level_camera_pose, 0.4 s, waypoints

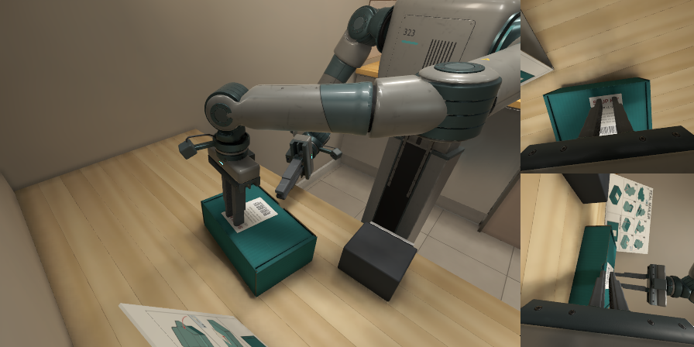R 64 428 529, -47 23 -85, -21 -97 -15, 9. L -50 427 441, 0 100 0, -58 0 81, 24. Base. Camera 1405, 1 57 82, 100 -2 0
R516607382453523415479403485009 L488607360500600500442500581024 B500500500

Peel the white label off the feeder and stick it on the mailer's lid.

R516613382454526415476404483009 L492608363500600500442500581024
